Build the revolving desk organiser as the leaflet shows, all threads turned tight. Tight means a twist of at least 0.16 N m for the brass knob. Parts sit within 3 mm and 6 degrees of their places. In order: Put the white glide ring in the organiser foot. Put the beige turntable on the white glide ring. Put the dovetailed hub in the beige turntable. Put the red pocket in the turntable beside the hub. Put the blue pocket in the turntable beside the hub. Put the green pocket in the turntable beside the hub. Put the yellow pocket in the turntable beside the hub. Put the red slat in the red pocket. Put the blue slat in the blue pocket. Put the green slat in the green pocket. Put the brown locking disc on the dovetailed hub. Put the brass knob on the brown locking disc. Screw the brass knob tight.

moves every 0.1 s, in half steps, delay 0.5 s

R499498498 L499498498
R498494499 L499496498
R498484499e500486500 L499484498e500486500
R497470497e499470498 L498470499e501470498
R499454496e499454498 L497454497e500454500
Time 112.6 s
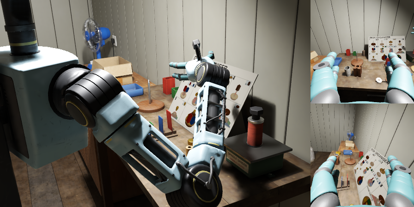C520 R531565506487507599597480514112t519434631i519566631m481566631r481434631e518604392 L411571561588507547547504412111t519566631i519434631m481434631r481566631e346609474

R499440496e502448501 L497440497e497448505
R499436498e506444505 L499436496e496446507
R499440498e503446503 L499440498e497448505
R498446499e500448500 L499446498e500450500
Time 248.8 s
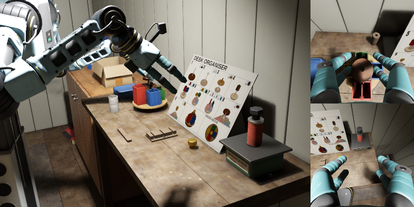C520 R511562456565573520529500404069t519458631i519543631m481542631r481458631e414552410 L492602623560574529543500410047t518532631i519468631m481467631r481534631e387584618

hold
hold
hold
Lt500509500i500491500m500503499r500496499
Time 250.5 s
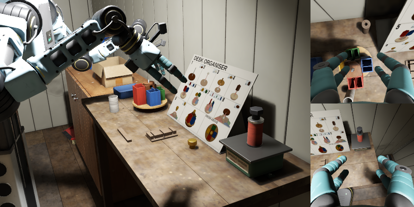C520 R512562456565573520529500404069t519458631i519543631m481542631r481458631e415552410 L502597616526596508527501404065t518541631i519459631m481461631r481540631e414578619

hold
hold
hold
B500497498
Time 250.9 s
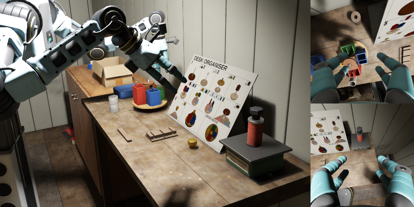C520 R511562456565573520529500404069t519458631i519543631m481542631r481458631e414553410 L506592611501600501517501401065t518541631i519459631m481459631r481541631e433566618

B501490494
B502479487
B502467480
B503458475
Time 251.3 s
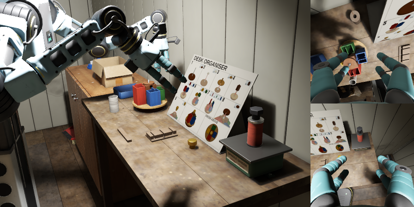C520 R511562456565573520529500404069t519458631i519543631m481542631r481458631e414553410 L506591611500600500516500401065t518541631i519459631m481459631r481541631e434564619

B503451471
B503445467
B503442465
B503443465
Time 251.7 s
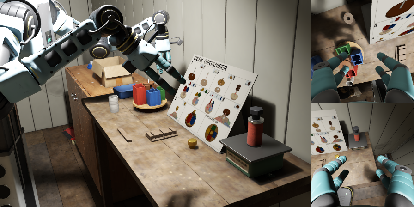C520 R510561448566573518527499404069t519458631i519543631m481542631r481458631e413552405 L509592604500600499514499401065t518541631i519459631m481459631r481541631e437564614

B503445466
B503449469
B503455473
B503463478
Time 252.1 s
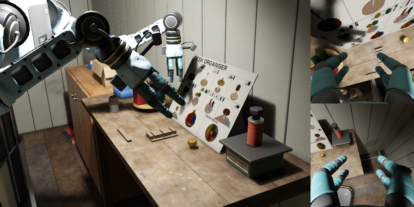C520 R507562412567573512517500402069t519458631i519543631m481542631r481458631e406553382 L521592567500600500504500400065t518541631i519459631m481459631r481541631e449564588

B502473483
B501484490
hold
hold
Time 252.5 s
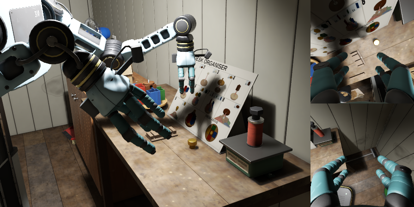C520 R499562376568573506508501400069t519458631i519543631m481542631r481458631e395553356 L528591529500600500494500400065t518541631i519459631m481459631r481541631e459564557

hold
hold
hold
hold
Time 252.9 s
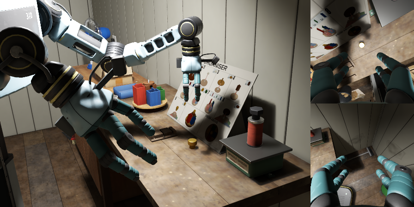C520 R495562361568573503503501400069t519458631i519543631m481542631r481458631e389552343 L530591513500600500490500401065t518541631i519459631m481459631r481541631e463564540

hold
hold
hold
L497520503t500495500i500505500m500505500r500495500e496500507
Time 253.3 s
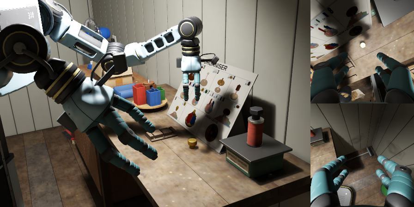C520 R495562363568573502503500400069t519458631i519543631m481542631r481458631e389552343 L530592515500600500490500401065t518541631i519459631m481459631r481541631e463564540

L496546501e492504515
L494580502i500505500r500495500e483514513
L494608502t500496500i500507500m500507500r500493500
L492624502500502500500t500499500i500501500m500501500r500499500
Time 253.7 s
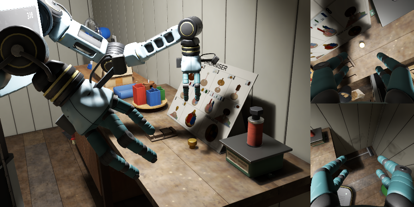C520 R495562362568573503503500400069t519458631i519543631m481542631r481458631e389553343 L530592514500600500490500401065t518541631i519459631m481459631r481541631e463564540

L492628502
L492616502m500499500r500501500
L492600502i500499500
L494574502
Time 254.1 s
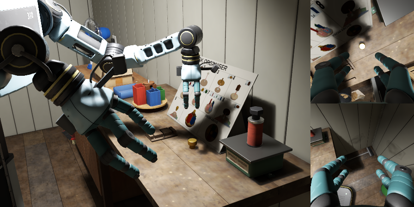C520 R495562362568573503503500400069t519458631i519543631m481542631r481458631e389553343 L530601514500600500490500401056t518536631i519464631m481464631r481537631e462565542

L496550501
L499528502
hold
hold
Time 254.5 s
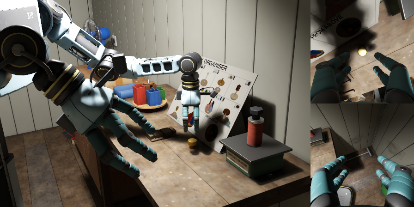C520 R495562362568573502503500400069t519458631i519543631m481542631r481458631e389552343 L529623514499600500489500401053t518535631i519465631m481465631r481535631e458570541

hold
hold
L500508500t500488500i500512500m500512500r500488500
L504518499
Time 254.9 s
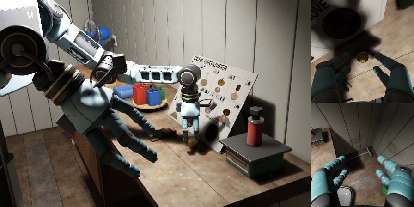C520 R495562362568573503503500400069t519458631i519543631m481542631r481458631e389552343 L529631514500600500489500401054t518535631i519465631m481465631r481535631e456571539

L504522499t500488500i500512500m500512500r500488500
L504520499t500487500i500512500m500512500r500488500
L502516501t500489500i500512500m500511500r500488500
L501510502t500494499i500507500m500510500r500493500
Lt500496499i500505500m500505500r500495500
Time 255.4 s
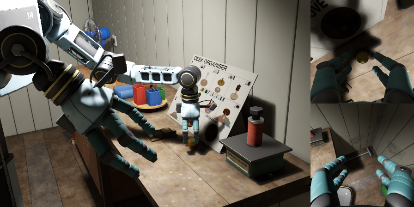C520 R495562362568573503503500400069t519458631i519543631m481542631r481458631e389552343 L529633514500600500489500401039t518527632i519472631m481472631r481528631e457571538

L496502501i500502499m500501499r500498499
Lt500494499i500506498m500504498r500494498
L497498503t500493498i500509497m500507497r500491497
L495482512498496501500i500509497m500508497r500492497
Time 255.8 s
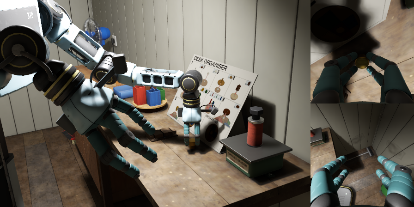C520 R495562362568573503503500400069t519458631i519543631m481542631r481458631e389552343 L530636514500600500489500401014t518515631i519484631m481484631r481516631e457571536

L490464528498490501500m500508497
L476452566500474500500
L462450601500458500500e459504577
L453452627500448500500t500495498i500508497r500494498
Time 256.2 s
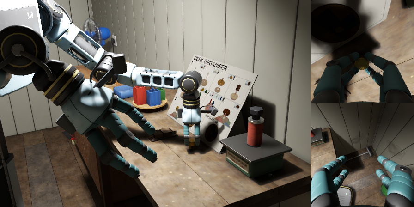C520 R495562362568573503503500400069t519458631i519543631m481542631r481458631e389552343 L530637514500600500489500401010t519512631i519486631m481486630r481513630e457571536

L448452639500444500500t500494497i500509496m500509497r500493497
L448452641501444502500r500492497
L448452641501442502500
L448452641501442502500t499494498i500510496m500509496r500491496
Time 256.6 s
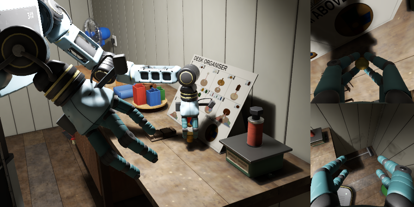C520 R495562362568573503503500400069t519458631i519543631m481542631r481458631e389553343 L528631520500600500499500400007t519511631i519487630m481487630r481512630e455572541

L448452641501442502500r500490496
L448452641501442502500m500510496
L448452641501442502500
L447452641501442502500m500509496r500491496e461470545
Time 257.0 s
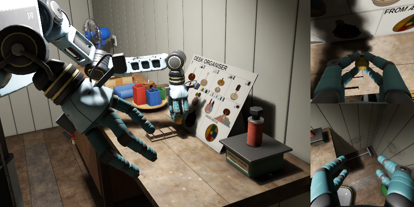C520 R495562363568573503503500400069t519458631i519543631m481542631r481458631e389553343 L518622547501600499536499407005t519510630i519488630m481488630r481512630e442572559

L448450641502442501500e468466541
L448450641502442501500
L448450641502442501500t500495498i500508497m500508497r500492497
L448452639500442500500
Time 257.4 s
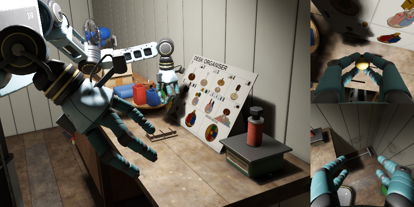C520 R495562363568573503503500400069t519458631i519543631m481542631r481458631e389553343 L509614572500600499566499425005t519510630i519488630m481488630r481511630e433568568

L448454633500444500500
L453458621501450502500
L460468602502456501500
L473490569502470501500
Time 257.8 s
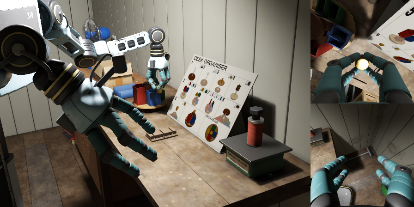C520 R495562363568573503503500400069t519458631i519543631m481542631r481458631e389552343 L500605596500600499588499452005t519510630i519488630m481488630r481511630e428563574

L484512536
L491516513502494501500
hold
hold
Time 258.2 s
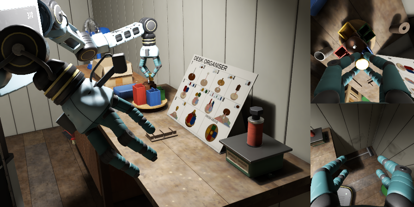C520 R495562363568573502503500400069t519458631i519543631m481542631r481458631e389552343 L492598618500600499598500481005t520510630i519488630m481488630r481511630e428556579

hold
hold
Lt499496498i500507497m500507497r500493497
hold
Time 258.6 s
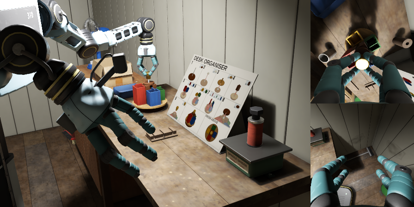C520 R495562363568573502503500400069t519458631i519543631m481542631r481458631e389552343 L490600623500600499599500488005t520510630i519488630m481488630r481511630e429555579

hold
Li500509497m500508497r500492497
Lt499494498i500510496m500509496r500491496
L497496497m500510496
Lr500490496
hold
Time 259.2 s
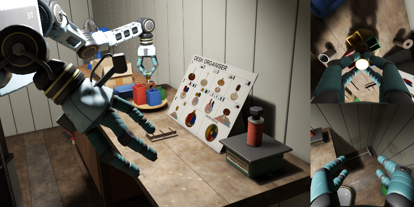C520 R495562363568573502503500400069t519458631i519543631m481542631r481458631e389552343 L490600623500600500599500488005t519510630i519488630m481488630r481512630e428555579

Li500509496m500509496r500491496
hold
Lt499496498i500508497m500508497r500492497
L499498498m500507497r500493497
L499502496i500507497
L498506494499498498500i500508497m500508497r500492497
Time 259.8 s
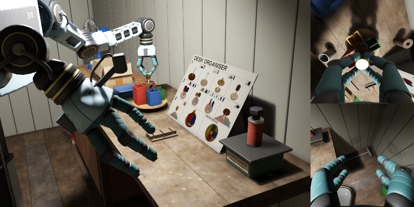C520 R495562363568573502503500400069t519458631i519543631m481542631r481458631e389552343 L490600623500600500599500488005t519510630i519489630m481488630r481511630e428556579

L496508495t500494498i500509496m500509496r500491496
L497510497m500510496
L497510497500500500500i500510496
L498512499
Lt499495498i500509496m500509496
L498504499t499496498i500508497m500508497r500492497
Li500507497m500507497
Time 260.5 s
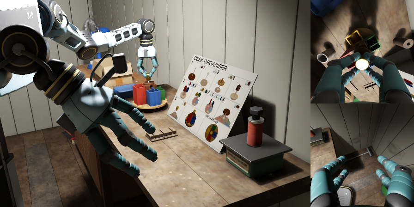C520 R495562363568573502503500400069t519458631i519543631m481542631r481458631e389552343 L490601622500600499599500489005t519510630i519489630m481488630r481511630e428556579

Lr500493497
L498500501i500508497m500508497r500492497
Lm500509497r500491497
hold
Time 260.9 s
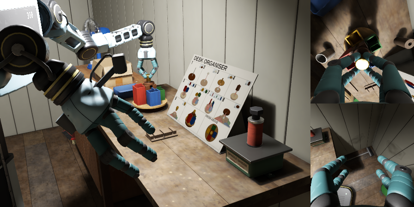C520 R495562363568573502503500400069t519458631i519543631m481542631r481458631e389552343 L490603622500600500599500489004t519509629i519489630m481488630r481511630e428557578

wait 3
L498500499500516500500t499493498i500512495m500512495r500488495
L498500499500538500500t499487494i500521489m500521489r500479489
L498500499500574500500t499483492i500526485m500526485r500473485
L498500499500604500500t499484491i500526484m500526485r500474484
L498500499500622500500
L498500501500628500500i500525485r500475485
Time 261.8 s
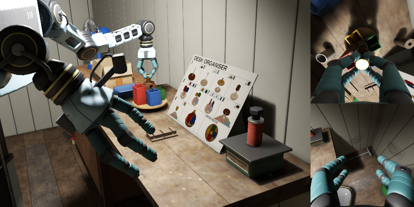C520 R495562363568573502503500400069t519458631i519543631m481542631r481458631e389552343 L490603622500600499599500489004t519509629i519489630m481488630r481511630e428557578

L498498501500630500500
L498498501500632500500
L498498501500632500500
L498500501499632498500e489476514
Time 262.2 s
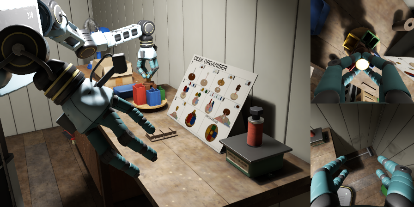C520 R495562363568573502503500400069t519458631i519543631m481542631r481458631e389552343 L490603622500600500583500445000t520507629i519490629m481490629r481510629e427555579

L498500501499632498500
L498498501500632500500
L498500501500632500500
L498500501498632501500
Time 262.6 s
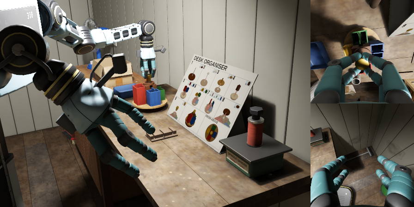C520 R495562363568573502503500400069t519458631i519543631m481542631r481458631e389552343 L490603622499600500509500400000t520506628i519490629m481490629r481510629e425551582

L498500501498630501500
L498500501500630500500
L498500501500632500500
L498500501500632500500
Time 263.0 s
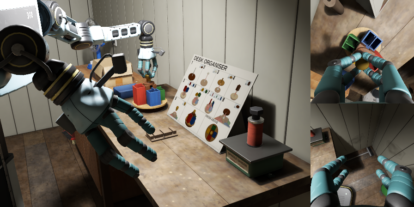C520 R495562363568573502503500400069t519458631i519543631m481542631r481458631e389552343 L490603622499600501434500425000t520506628i519490629m481490629r481510629e424547584

L498500501500632500500
L498500501500632500500
L498500501500632500500
L498500501500632500500
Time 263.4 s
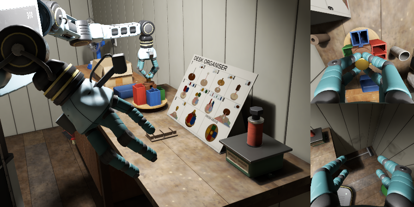C520 R495562363568573502503500400069t519458631i519543631m481542631r481458631e389552343 L490603622500600501400500495000t520506628i519490629m481490629r481510629e423545585

L498500501500632500500e500482506
L498500501500632500500
L498500501500632500500
L498500501500630500500
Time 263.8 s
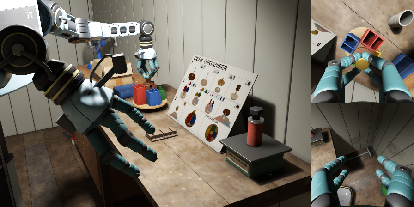C520 R495562363568573502503500400069t519458631i519543631m481542631r481458631e389552343 L490603622500600501421500561000t520506628i519490629m481490629r481510629e423543586

L498500501500630500500
L498500499500624500500
L498500499500588500500
hold
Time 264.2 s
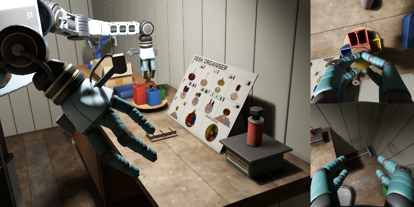C520 R495562363568573502503500400069t519458631i519543631m481542631r481458631e389552343 L490603622501600500499500600000t520506628i519490629m481490629r481510629e422540587

L498500499502514499500
hold
hold
hold
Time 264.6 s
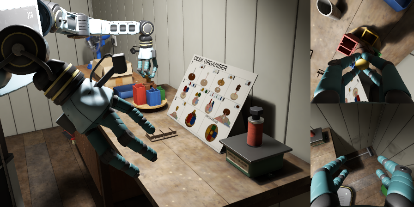C520 R495562363568573502503500400069t519458631i519543631m481542631r481458631e389552343 L490603622501600499561500579000t520506628i519490629m481490629r481510629e422539587

Lt499487493
L498500501500490500500t499493496i500517491m500517491r500483491
L498500501500452500500t499504500i500502498m500502498r500498498
L498500501500408500500t499513503i500491502m500492502r500509502
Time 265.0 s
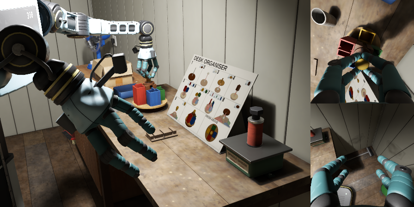C520 R495562363568573502503500400069t519458631i519543631m481542631r481458631e389552343 L490603622501600500570499572000t520506628i519490629m481490629r481510629e422539587

L498500501500376500500t499514503i500489502m500490502r500510502e502504499
L498500501500364500500t499513503i500488502m500490502r500511502
L498500499500362500500t499506501i500491501m500493501r500507501
L498498499500362500500t499501500i500498500m500498500r500502500
L497498497500360500500t500498500i500501500
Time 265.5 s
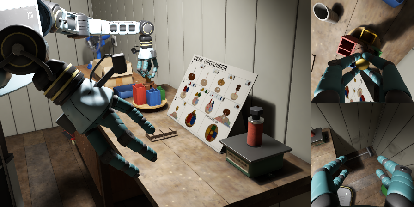C520 R495562363568573502503500400069t519458631i519543631m481542631r481458631e389552343 L490603622501600500557500582002t520509628i519490629m481489629r481511629e422539587

L498496499500360500500m500501500
L499498498500360500500r500499500
L498498499500362500500e503508497
L498500499500362500500
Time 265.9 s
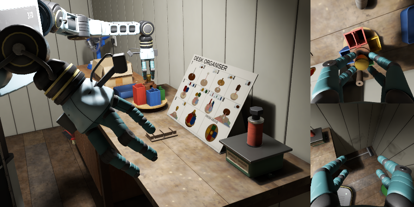C520 R495562363568573502503500400069t519458631i519543631m481542631r481458631e389552343 L490603622500600501480500598028t519522631i519478631m481479631r481521631e422540587

L498498499500362500500
L498498499500360500500
L498498499502360499500
L498498499502362499500
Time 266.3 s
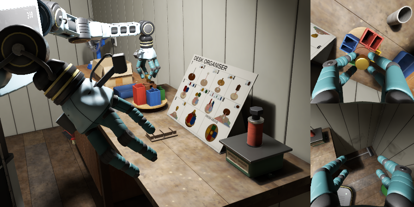C520 R495562363568573502503500400069t519458631i519543631m481542631r481458631e389552343 L490603622500600500413499549024t519520631i519480631m481479631r481521631e423543586

L498500499500362500500
L498498499500362500500
L498500499500360500500
L498498499502362499500e504516493
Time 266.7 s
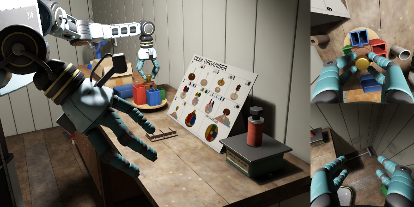C520 R495562363568573502503500400069t519458631i519543631m481542631r481458631e389552343 L490603622499600500406499467024t519520631i519480631m481480631r481520631e423545585

L498498499502362499500
L498498499502362499500
L498498499500360500500
L498498499500360500500
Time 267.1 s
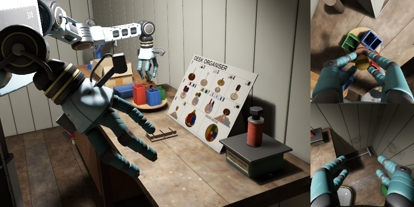C520 R495562363568573502503500400069t519458631i519543631m481542631r481458631e389552343 L490603622499600499473499404024t519520631i519480631m481480631r481520631e425549583

L498500499500362500500
L498500499500362500500e511520486
L498500499502370499500
L498498499502408501500
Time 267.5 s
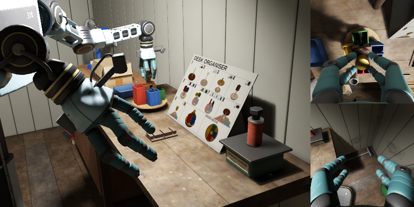C520 R495562363568573502503500400069t519458631i519543631m481542631r481458631e389552343 L490603622500600500545500411024t519520631i519480631m481480631r481520631e425552582

hold
L500498500500484500500
hold
hold
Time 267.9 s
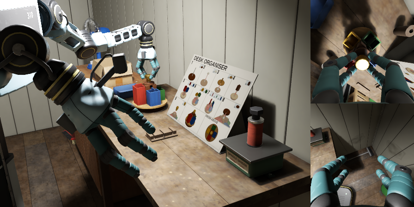C520 R495562363568573502503500400069t519458631i519543631m481542631r481458631e389552343 L490603622500600499597499474024t519520631i519480631m481480631r481520631e427556579

L498498499500502500500t500494500i500505500m500505500r500495500
hold
L498498499500506500500t500494500m500505500r500495500
L498498499500516500500t500494500i500505500m500505500r500495500
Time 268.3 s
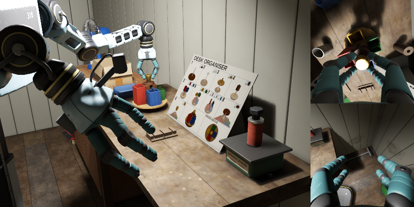C520 R495562363568573502503500400069t519458631i519543631m481542631r481458631e389552343 L490603622500600500600500505024t519520631i519480631m481480631r481520631e428558578

L498498499500552500500i500505500m500505500r500495500
L498498499500590500500t500499500i500505500m500501500r500495500
L498500499500616500500t500495497i500506497m500507497r500493497
L498500499500624500500t499488494i500516492m500517492r500483492
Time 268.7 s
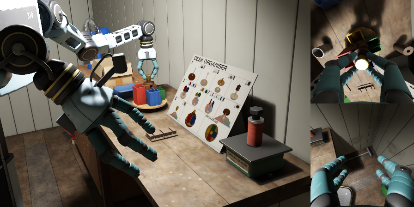C520 R495562363568573502503500400069t519458631i519543631m481542631r481458631e389552343 L490603622500600500600500504015t519515631i519483631m481483631r481517631e428558578

L496500501500626500500t499484492i500523488m500524488r500477488
L498498501500628500500i500522488m500523488r500478488e488474516
L498496501499628498500t499485492i500523487m500525486r500476486
L498496499499628498500m500524487
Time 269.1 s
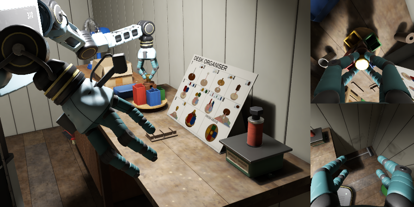C520 R495562363568573502503500400069t519458631i519543631m481542631r481458631e389552343 L490603622500600500592500460009t519512631i519486631m481486631r481513632e427556579

L498496499499628498500i500522488r500476487
L498496499500628500500i500523487m500524486r500476486
L498496499500628500500
L498496501500628500500
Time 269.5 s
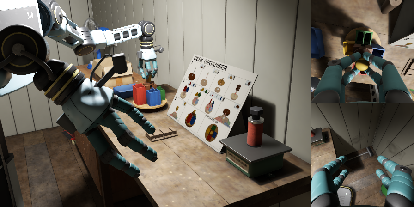C520 R495562363568573502503500400069t519458631i519543631m481542631r481458631e389552343 L490603622499600500546501411002t519508630i519490630m481489630r481511630e426553581

L498496499500628500500t499485493m500525486r500475486
L498496499500628500500i500523487
L498496499500628500500
L498496499500628500500t498487493m500524486
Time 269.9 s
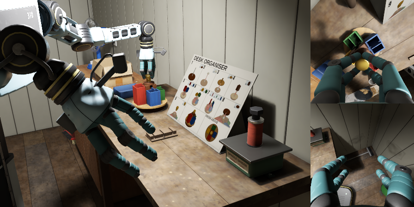C520 R495562363568573502503500400069t519458631i519543631m481542631r481458631e389552343 L490604622499600500461500408001t520507629i519490629m481489630r481511630e424549583

L498496501500628500500i500522488m500523487r500476487
L498496501500628500500t498489494i500521489m500522488r500478488
L498496501500628500500i500520489m500521488e500478508
L498496501500628500500i500520490m500521489r500479489
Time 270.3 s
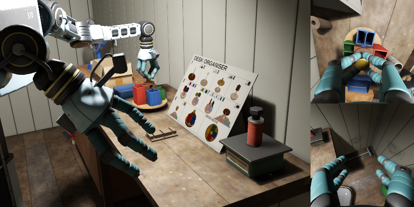C520 R495562363568573502503500400069t519458631i519543631m481542631r481458631e389552343 L490604622500600501407500463000t520506629i519490629m481489630r481511630e423546585

L498498501500628500500i500519490
L498496501500628500500
L498498501500628500500
L498498501500628500500
